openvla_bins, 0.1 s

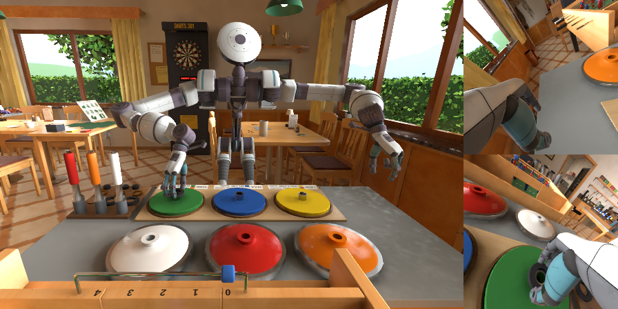R -237 155 962, -1 96 29, -33 27 -90, 60, tips 21 18 153, 30 97 155, 6 100 154. L 616 77 904, -1 95 30, -35 -28 89, 35, tips 21 -20 153, 21 -96 155, 8 -54 93. Base. Camera 505, 1 -96 -29

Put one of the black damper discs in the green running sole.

128 128 128 128 128 128 95 128 128 128 128 128 128 128 128 128 128 128 128 128 128 128 75 128 128 128 128 128 128 128 128 128 128 128 128
